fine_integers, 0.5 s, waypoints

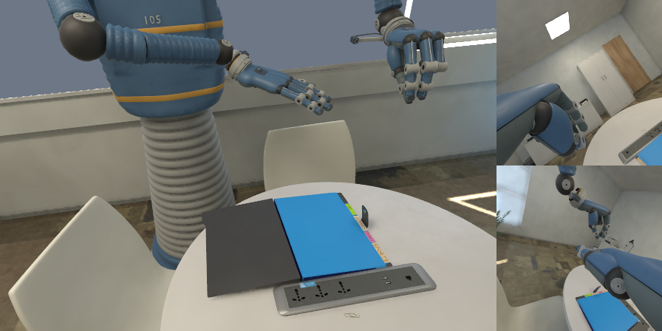R 302 427 989, 4 30 -95, 65 72 25, 46, tips 92 165 119, 47 229 154, 8 245 163, -31 231 155. L 562 704 1124, 57 -8 -82, -81 11 -57, 5, tips 27 -59 198, 41 -90 199, 11 -91 200, -18 -64 106. Camera 1268 176 1388, -85 9 -51, 14 99 -7
30187,42704,98929,-10529,-28450,-4637,4605,9188,16513,11879,4689,22907,15422,776,24510,16270,-3076,23087,15494,56212,70445,112412,-17521,20171,-6375,502,2661,-5933,19821,4147,-8992,19943,1106,-9058,20009,-1846,-6445,10631

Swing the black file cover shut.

30192,42655,98967,-10531,-28451,-4632,4597,9184,16521,11870,4683,22907,15420,775,24509,16272,-3066,23090,15488,56225,70470,112424,-17521,20172,-6379,9544,2672,1380,19720,2833,-16366,19855,1034,-6965,12175,-1845,-6442,10557
